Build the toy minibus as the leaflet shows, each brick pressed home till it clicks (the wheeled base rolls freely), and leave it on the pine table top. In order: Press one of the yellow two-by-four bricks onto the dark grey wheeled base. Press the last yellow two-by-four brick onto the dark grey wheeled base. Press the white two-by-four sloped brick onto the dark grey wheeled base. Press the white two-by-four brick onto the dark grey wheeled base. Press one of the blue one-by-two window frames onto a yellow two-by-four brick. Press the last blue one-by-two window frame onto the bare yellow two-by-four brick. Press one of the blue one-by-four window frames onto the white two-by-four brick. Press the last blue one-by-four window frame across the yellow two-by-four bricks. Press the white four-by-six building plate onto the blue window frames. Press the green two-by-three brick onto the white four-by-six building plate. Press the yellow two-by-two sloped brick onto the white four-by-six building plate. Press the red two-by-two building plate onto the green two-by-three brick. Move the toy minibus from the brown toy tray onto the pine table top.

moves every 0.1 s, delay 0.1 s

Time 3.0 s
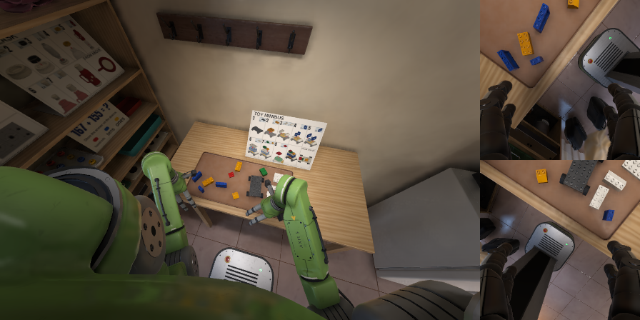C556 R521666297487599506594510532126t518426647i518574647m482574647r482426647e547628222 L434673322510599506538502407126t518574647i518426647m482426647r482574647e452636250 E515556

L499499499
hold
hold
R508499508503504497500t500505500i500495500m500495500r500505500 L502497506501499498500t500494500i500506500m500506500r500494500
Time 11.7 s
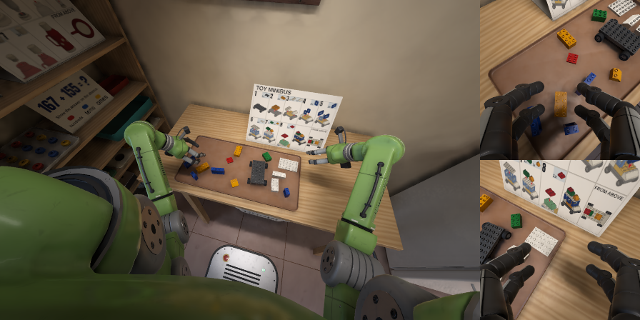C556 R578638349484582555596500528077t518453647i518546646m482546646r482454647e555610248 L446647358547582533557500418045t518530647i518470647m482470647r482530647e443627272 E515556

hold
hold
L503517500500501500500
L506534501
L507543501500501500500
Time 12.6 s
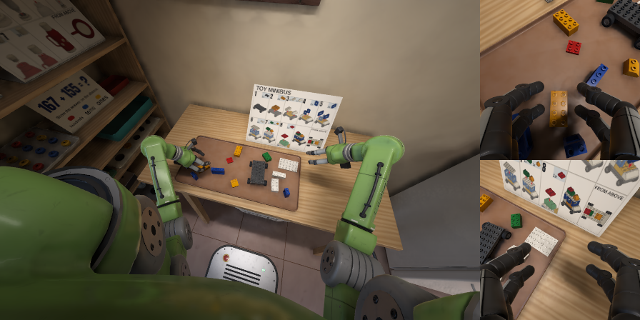C556 R578638349484582555596500528077t518453647i518546646m482546646r482454647e555611248 L449666359548582531556499417045t518531647i518470647m482470647r482530647e445633269 E515556

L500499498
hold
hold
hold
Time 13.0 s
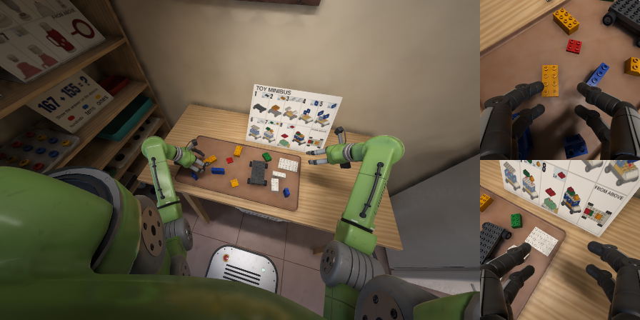C556 R578638349484582555596500528077t518453647i518546646m482546646r482454647e554611249 L449666359547582532555500417045t518531647i518470647m482470647r482530647e445634269 E515556

hold
R492500500e498504500 L495497501500497500500
R482501502500499500500e496510501 L488493503500493500500e499500502
R467503504500497500500 L478488507500488500500e496499503
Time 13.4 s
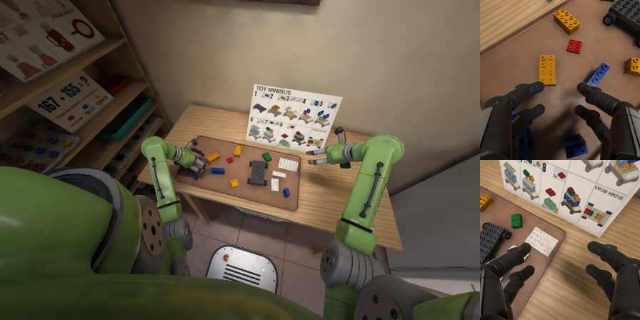C556 R577638349484582555596500528077t518453647i518546646m482546646r482454647e554611248 L448665359547582532557500418045t518531647i518470647m482470647r482530647e445634269 E515556

R455504506501496500500 L471483510500484499500
R448507507501496501500 L466478511501481500500
R446509508501496501500 L465475511500480500500
R447510508501496501500 L466473511500480500500
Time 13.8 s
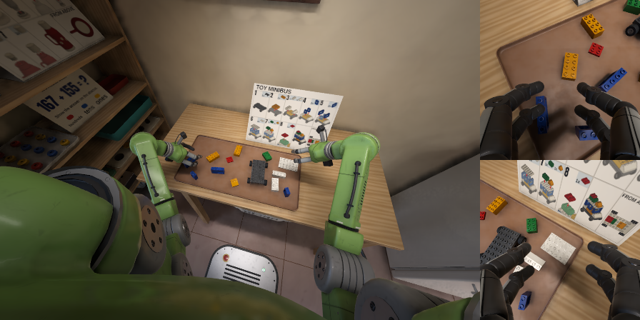C556 R560639351482582555595500532077t518453647i518546646m482546646r482454647e550613247 L437658363540582542573500431045t518531647i518470647m482470647r482530647e443631270 E515556

R447512507501495501500 L466473511500480500500
R447513507501495501500 L466473511501480501500
R447513507501495501500 L466474510500480501500
R447513507501496501500 L469476509500482501500
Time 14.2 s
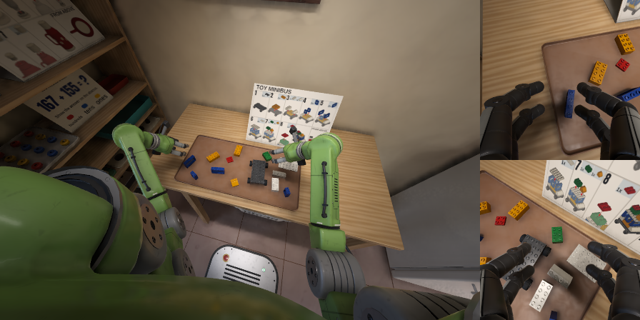C556 R538644355478581554592500538077t518453647i518546646m482546646r482454647e546615247 L422647368526582551589500454045t518531647i518470647m482470647r482530647e439627275 E515556

R447514508502496501500 L473480508500484500500
R447515507502496501500 L481485506501489500500
R447514507501495501500 L489490503501493501500
R448514507501495501500 L495495500
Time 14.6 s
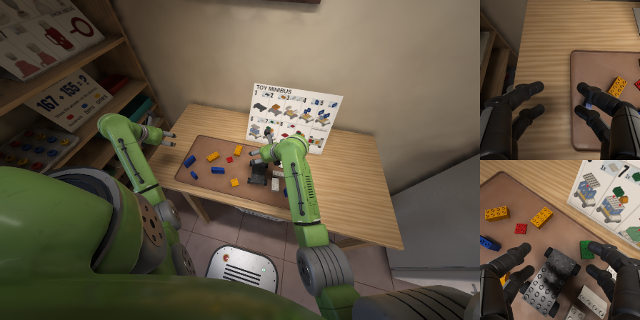C556 R516650359474580554590500543077t518453647i518546646m482546646r482454647e542617250 L411639372515582555597499475045t518531647i518470647m482470647r482530647e436624279 E515556

R448514508501495501500
R448514507501496501500 L501499499500500500500
R448513507502496501500
R448513507502496501500
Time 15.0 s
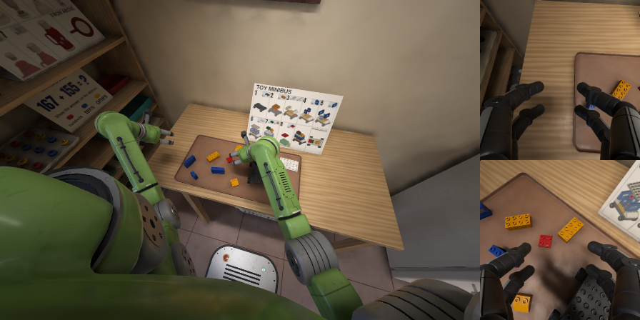C556 R493656362471580553587500549077t518453647i518546646m482546646r482454647e536617257 L409638372512582556598500478045t518531647i518470647m482470647r482530647e436623279 E515556

R447511508501495501500
R447510508501495501500
R449509508501496501500
R454507507501496501500
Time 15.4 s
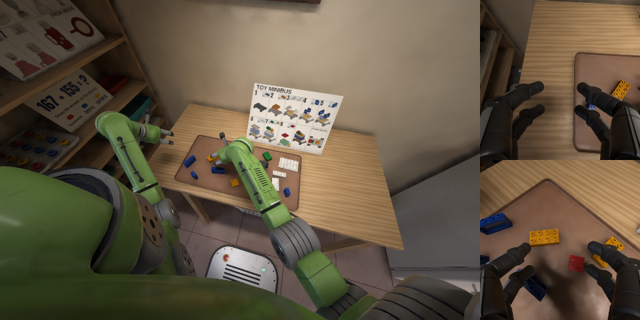C556 R471661366467579552584500554077t518453647i518546646m482546646r482454647e527616265 L409638372512582556598500478045t518531647i518470647m482470647r482530647e436623279 E515556

R460505506501497501500
R472503504501498501500
R483501502501498501500
R493500500
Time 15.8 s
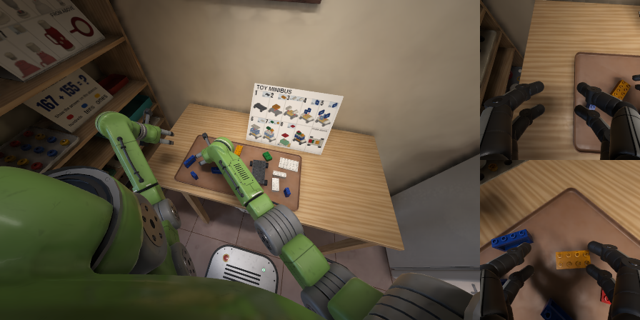C556 R454664368464578551582500558077t518453647i518546646m482546646r482454647e519613271 L410638372513582556598500478045t518531647i518470647m482470647r482530647e436623279 E515556

hold
hold
hold
hold
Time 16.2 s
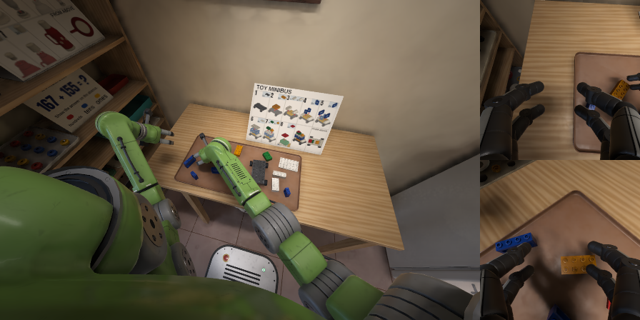C556 R452664369463578551581500559077t518453647i518546646m482546646r482454647e517613272 L410638372513582556598500478045t518531647i518470647m482470647r482530647e436623279 E515556

hold
R502498499
hold
hold
hold
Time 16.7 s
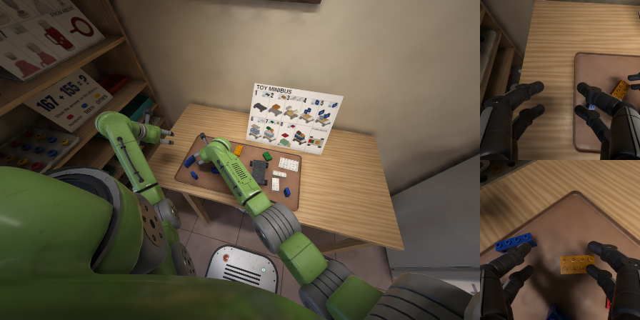C556 R452664369463578551581500559077t518453647i518546646m482546646r482454647e518613272 L410638372513582556598500478045t518531647i518470647m482470647r482530647e436623279 E515556

R506500505
R511501511500499500500
R513502515500498501500
R513503514
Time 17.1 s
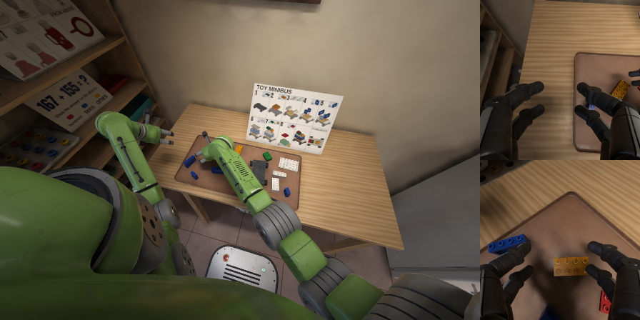C556 R455665372463578550580500560077t518453647i518546646m482546646r482454647e518613273 L410638372513582556598500478045t518531647i518470647m482470647r482530647e436623279 E515556

R509504509
R504507502
R500509499
R500512498t500503500i500497500m500497500r500503500
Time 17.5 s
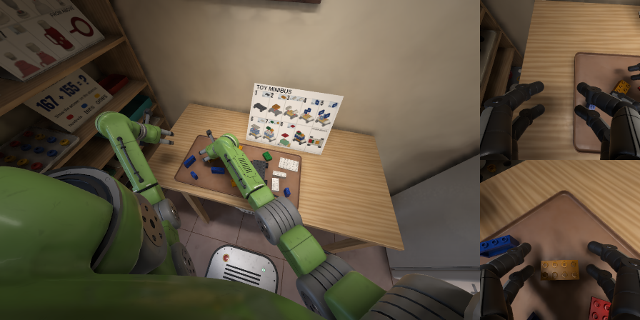C556 R458667375462578550580501560077t518453647i518546646m482546646r482454647e519613276 L409638372513582556598500478045t518531647i518470647m482470647r482530647e436623279 E515556

R500511498t500506500i500494500m500494500r500505500
R501509498r500505500
R501504499t500505500i500495500m500495500r500505500
Rt500505500i500495500m500495500r500505500
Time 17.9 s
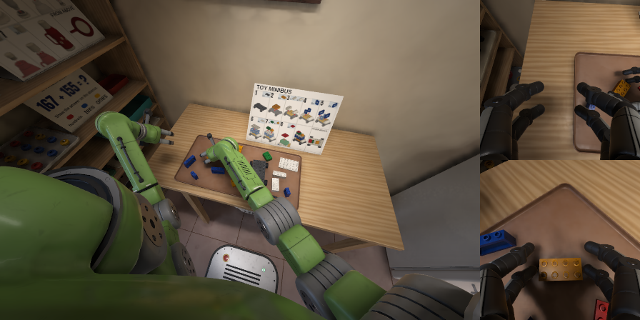C556 R457672375462578550580501560066t518459647i518541646m482541646r482458647e519614276 L410638372513582556598500478045t518531647i518470647m482470647r482530647e436623279 E515556

Rr500505500
Rt500507499i500489499m500489499r500511499
Rt500514497i500478496m500477496r500523496
Rt500499500i500501500m500499500r500502500
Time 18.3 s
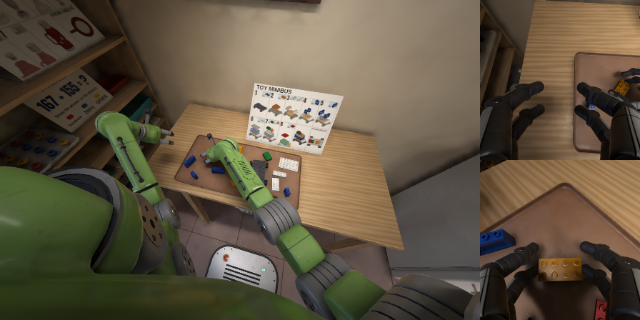C556 R458672375462578550580501560051t518466646i518532646m482537646r482462647e519614276 L409638372513582556598500478045t518531647i518470647m482470647r482530647e436623279 E515556

Rt500495501m500499500
Ri500512502r500502500
R502498498500499500500
R508493496500497500500r500504499
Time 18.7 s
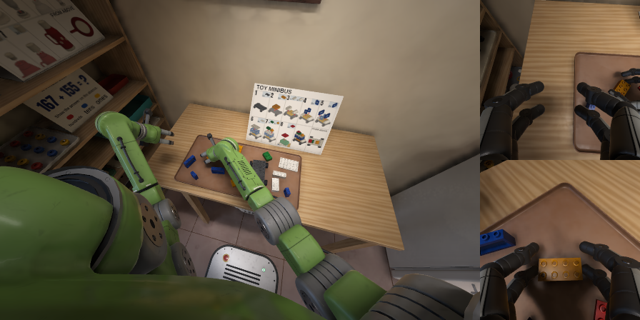C556 R458672375462578550580501560055t518464646i518535646m482538646r482461647e519614276 L409638372513582556598500478045t518531647i518470647m482470647r482530647e436623279 E515556

R517486492500493500500m500497500
R530478486500488500500
R541472480500483500500t500502500i500498500m500499500r500501500
R547472478500480500500t500506499i500491499m500490499r500509499
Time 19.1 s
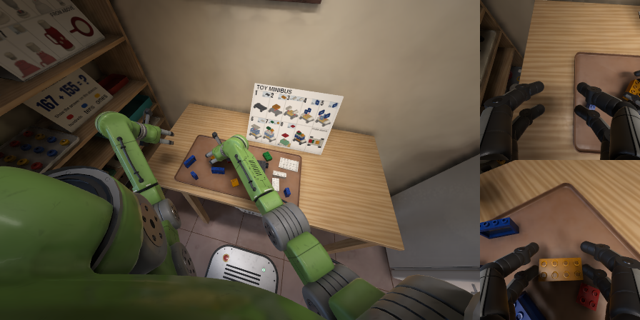C556 R466666371456578545572500570056t518464646i518536646m482539647r482462646e525615273 L410638372513582556598500478045t518531647i518470647m482470647r482530647e436623279 E515556

R549475477500479500500t500515497i500478496m500477496r500523496
R549485478500479500500t500522494i500468490m500465490r500535490
R549493478499479500500t500495501i500507501m500496500r500504500
R549498477499479500500m500496500
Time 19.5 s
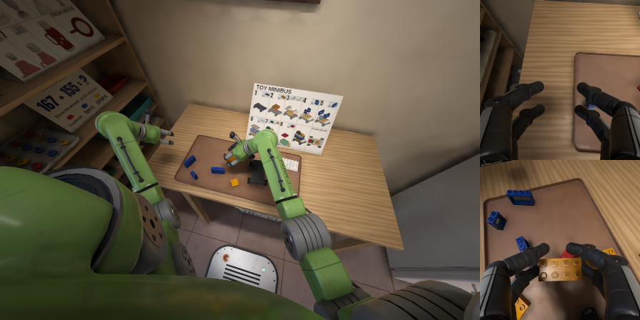C556 R485657362445577532549499587014t518482643i518512641m482537647r482463646e536615267 L409638373513582556598500478045t518531647i518470647m482470647r482530647e436623279 E515556

R549499477499480500500t500489503i500518505m500492500r500508500
R545503479499481500500t500498501m500490499r500510500
R539507482499484500500m500488499r500511499
R528508487499488500500m500487499r500512499
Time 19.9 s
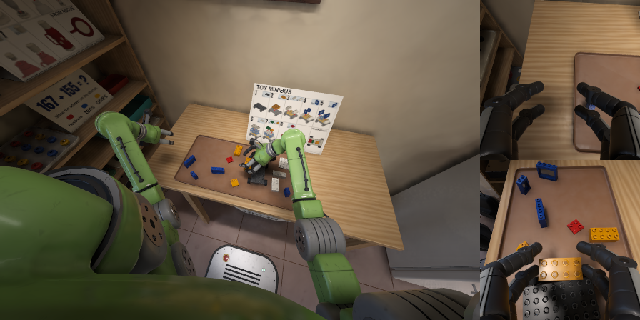C556 R504658353439577516524499597046t518469646i518531646m482538647r482462647e543615265 L409638372513582556598500478045t518531647i518470647m482470647r482530647e436623279 E515556

R517508491499492500500m500486498r500514498
R508505495m500485498r500515498
Rm500484498r500516498
Rm500483497r500517497
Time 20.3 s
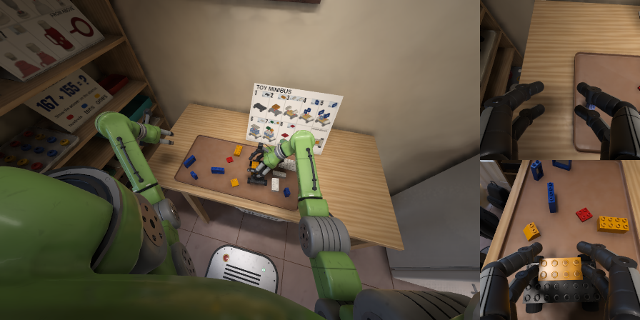C556 R510661349437577509515500599046t518469647i518531646m482537647r482463647e546615266 L409638372513582556598500478045t518531647i518470647m482470647r482530647e436623279 E515556

R501500499m500481497r500518497
Rm500480496r500519497
R502501499m500479496r500521496
R503502499m500478496r500522496
R503503499m500477495r500523495
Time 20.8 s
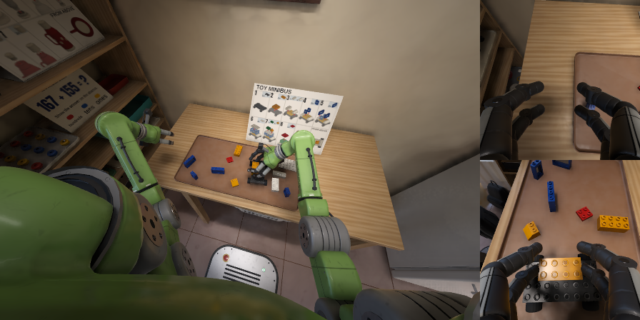C556 R510661349437578509515501599046t518469647i518531646m482537647r482463647e546615267 L409638372513582556598500478045t518531647i518470647m482470647r482530647e436623279 E515556

R501503499m500476495r500524495
R500503499m500475494r500525494
R500502499m500474494r500526494
R501502499m500473493r500527493
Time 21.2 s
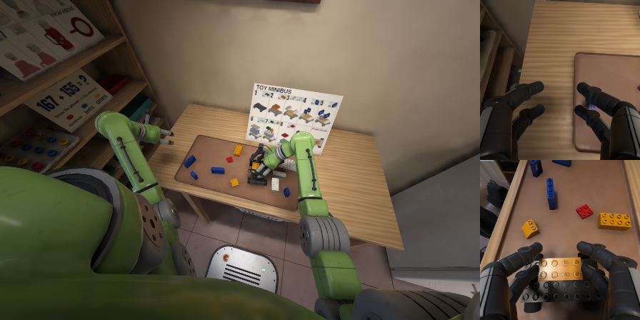C556 R510663350437578509515501599046t518469647i518531646m482537647r482463647e547615267 L409638372513582556598500478045t518531647i518470647m482470647r482530647e436623279 E515556

R501504498m500472493r500528493
R500505498r500529493
R500506498m500471492r500530492
R500508498m500470492r500531492
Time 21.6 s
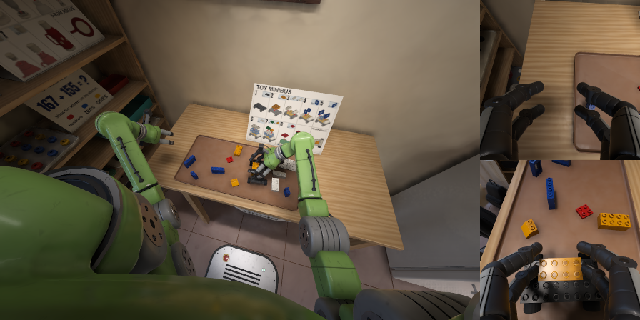C556 R510663350438577510515500599046t518469647i518531646m482537647r482463647e547616267 L409638373513582556598500478045t518531647i518470647m482470647r482530647e436623279 E515556

R500510497m500469491r500532491
R500512497m500468491r500533491
R500514496m500467491r500534491
R500515496499500499500m500465491r500534491
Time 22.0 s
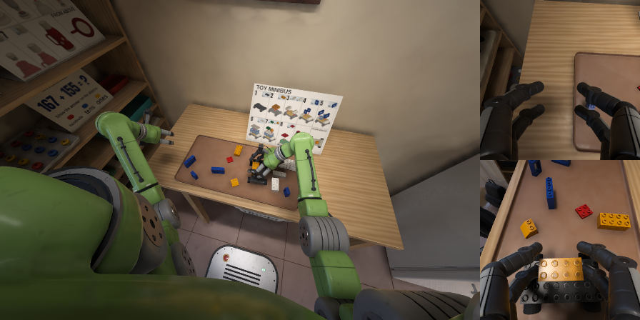C556 R511664350438578510515500599046t518469647i518531646m482537646r482464646e547616267 L409638373513582556598500478045t518531647i518470647m482470647r482530647e436623280 E515556

R500512496r500535490
R500512496499500500500m500463490
Rr500536490
Rm500461489r500537489
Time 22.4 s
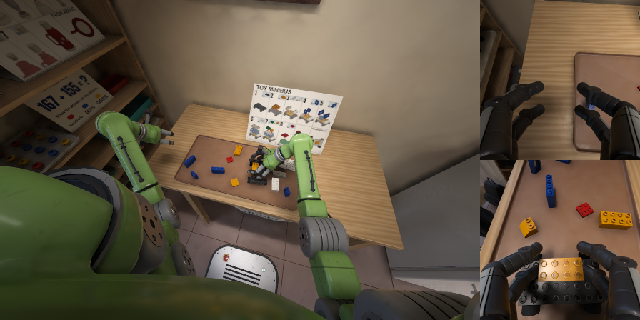C556 R510665351438578511515499599046t518469647i518531646m482537646r482464646e547616267 L409638373513582556598500478045t518531647i518470647m482470647r482530647e436623280 E515556

Rr500538489
Rm500460488r500539489
Rt500497500i500503500m500462489r500536490
R501509497t500491500i500509500m500467491r500531492
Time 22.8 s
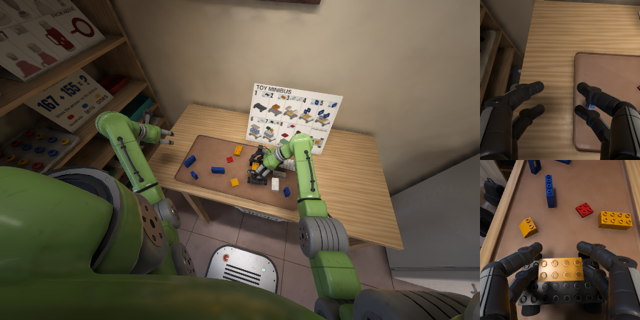C556 R510665351438578511515499599046t518469647i518531646m482537646r482464646e547616267 L409638373513582556598500478045t518531647i518470647m482470647r482530647e436623280 E515556

R501506497t500486500i500514500m500473494r500525494
R501503498t500483500i500517500m500480497r500518497
R501500499i500513500m500483498r500514498
R501499499m500486499r500512499
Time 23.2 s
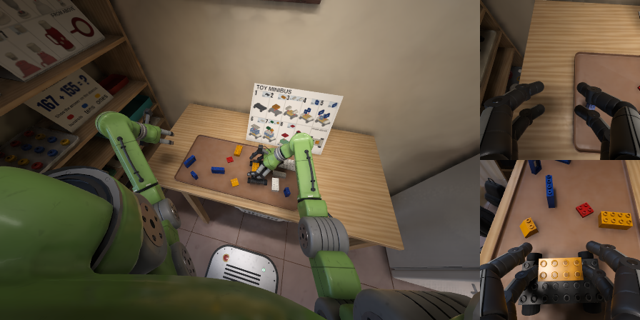C556 R510664350438578510515500599079t518452647i518547647m482537647r482463647e547616267 L409638373513582556598500478045t518531647i518470647m482470647r482530647e436623279 E515556

Rm500489500r500509500
Rm500492500r500507500
Rm500495500r500504500
Rm500498500r500502500
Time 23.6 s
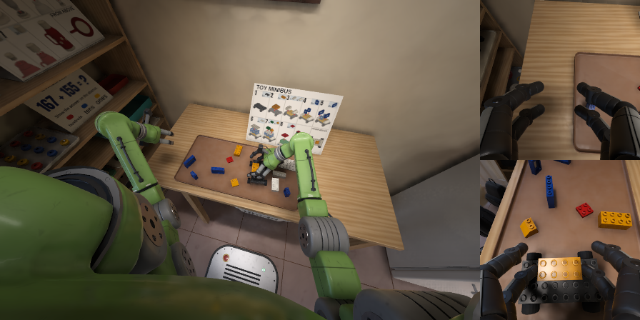C556 R510664350438578510515500599087t518449647i518551647m482537647r482461647e546616267 L409638372513582556598500478045t518531647i518470647m482470647r482530647e436623279 E515556

Rm500501500r500500499
Rm500504500r500498500
Rm500506500r500496500
Rm500509499r500493500
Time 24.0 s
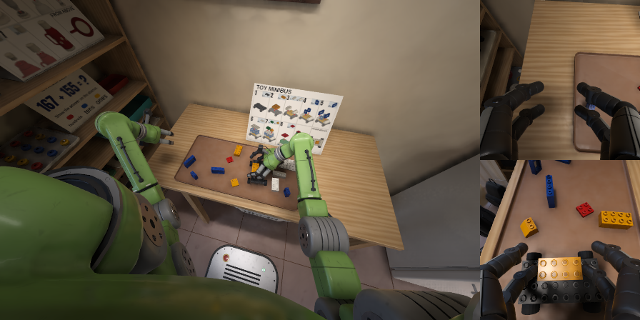C556 R510664350438578509515500599087t518449647i518551647m482539648r482460647e547616266 L409638372513582556598500478045t518531647i518470647m482470647r482530647e436623279 E515556

Rm500510499r500490499
Rm500509499
Rr500494500
Rr500497500
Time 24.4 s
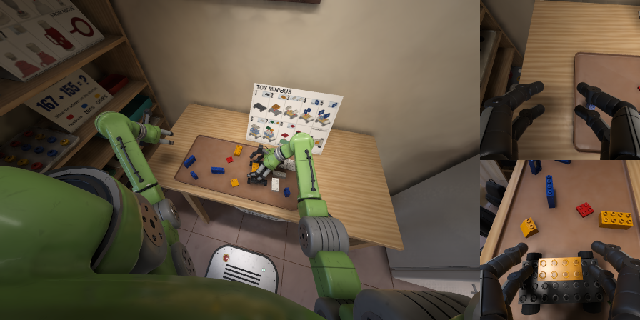C556 R510664350438578509515500599087t518448647i518551647m482550647r482450647e547616267 L409638372513582556598500478045t518531647i518470647m482470647r482530647e436623279 E515556

hold
Lt500501500i500499500m500499500r500501500
R505495498500502500500 L505500499500502500500t500506500i500493500m500493500r500507500
R511489498500506500500 L511501500500505500500t500512500i500488500m500488500r500512500
R522479498500511499500 L521502502500511500500t500514500i500485500m500485500r500515500
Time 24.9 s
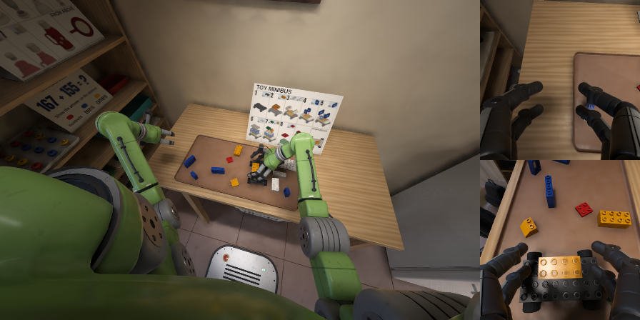C556 R512663350438578511517500598087t518448647i518551647m482552646r482448647e547616266 L410638372514582556597500476052t518534647i518466647m482467647r482533647e436623279 E515556

R531471498500515499500 L529503504500516500500
R537465498500517499500 L535505504500519500500
R538463497499518499500e507495485 L536507504500520500500
R538463498499519499500e507500490 L536509505500520500500e501500505
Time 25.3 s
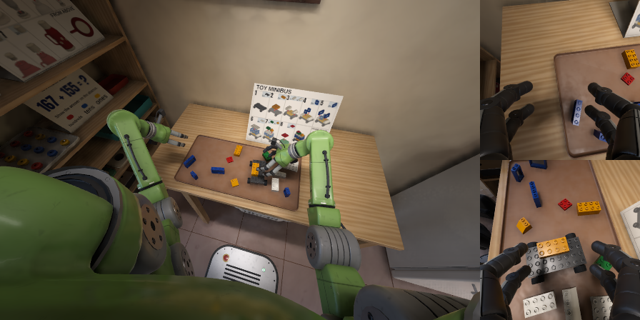C556 R524651350443579524538500592087t518448647i518551647m482552646r482448647e549613260 L423640374526582551589500455076t518546647i518454647m482454647r482546647e437623280 E515556

R539466498499519499500 L536510505500520500500e503501509
R539474498499519499500 L536511505500520499500
R538483498499518499500 L536512504500520499500
R538491498499518499500 L536512505501520500500
